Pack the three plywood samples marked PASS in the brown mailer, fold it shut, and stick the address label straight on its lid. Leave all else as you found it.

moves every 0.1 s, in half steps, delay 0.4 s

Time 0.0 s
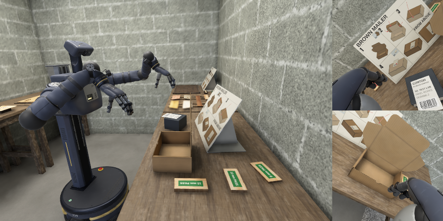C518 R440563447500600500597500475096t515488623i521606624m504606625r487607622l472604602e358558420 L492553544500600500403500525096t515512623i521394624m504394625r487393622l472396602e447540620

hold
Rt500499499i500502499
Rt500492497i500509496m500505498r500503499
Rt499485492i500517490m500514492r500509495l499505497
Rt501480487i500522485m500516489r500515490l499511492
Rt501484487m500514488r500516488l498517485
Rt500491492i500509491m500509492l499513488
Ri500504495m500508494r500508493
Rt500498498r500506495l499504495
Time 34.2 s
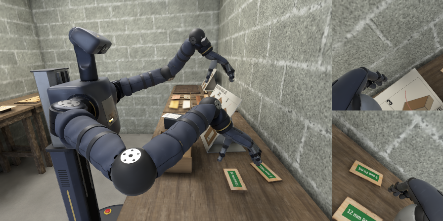C518 R557592386500600500600500493096t515488623i521606624m504606625r488607622l472605602e479558328 L559533460500600500400500503096t515512623i521394624m504394625r487393622l472396602e499528519

Rr502482457l504465454
Rl501492466
Ri501502499l500501489
Rt500501500i501499500m500498500r500500498l501501496
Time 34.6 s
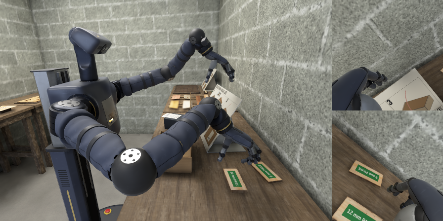C518 R557592386500600500600500493096t515488623i523604625m505606625r488558610l474573608e479558328 L559533460500600500400500503096t515512623i521394624m504394625r487393622l472396602e499528519

R500500500t500510501i501491500m500489500
R500504500t500513501i500491500m500487500
R500508500t500513501i500492499m500488500l500500499
R500512500t500506500i500498499m500495500
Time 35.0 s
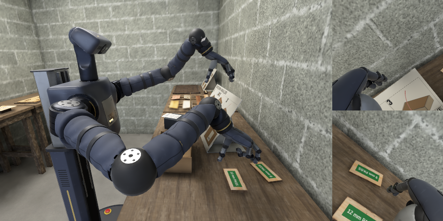C518 R557592386500600500600500493096t515488623i523603625m506606625r490540567l478539562e479558328 L559533460500600500400500503096t515512623i521394624m504394625r487393622l472396602e499528519

R500516500i500501500m500499500
R500520500t500507500i500497500m500497500r500500499l500500499
R500522500t500502500i500499500m500499500r500501500l501500500
R500522500t500506500i500496500m500497500r500501499l500500499e497502497
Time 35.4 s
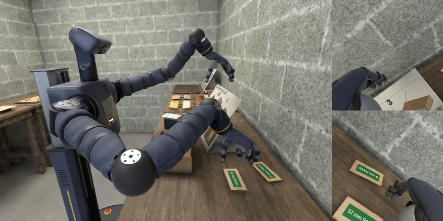C518 R557593386500600500600500493075t515502624i524592626m506592625r490540566l479539560e479558328 L559533460500600500400500503096t515512623i521394624m504394625r487393622l472396602e499528519

R500522500t500498500i500499500m500499500r500500501l501500500
R500520500
R500522500l500500501
R500522500
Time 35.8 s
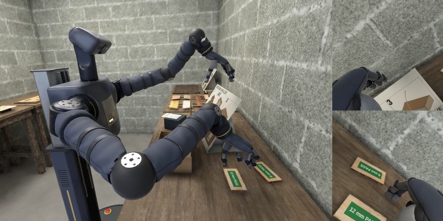C518 R557598386500600500600500493069t515507624i524590625m506590625r490540566l479539559e479560328 L559533460500600500400500503096t515512623i521394624m504394625r487393622l472396602e499528519

R500522500t500499500
R500522500r500500499
R500524500
R500528500
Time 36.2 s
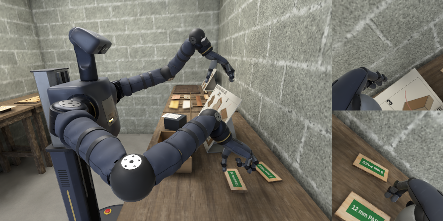C518 R557603386500600500600500493069t515505624i524589625m506589625r490540567l479539560e478562327 L559533460500600500400500503096t515512623i521394624m504394625r487393622l472396602e499528519

R500532500
R500534500t500502500i500499500m500498500
R500530500t500510500i500490500m500490500
R500522500t500512500i500488500m500488500
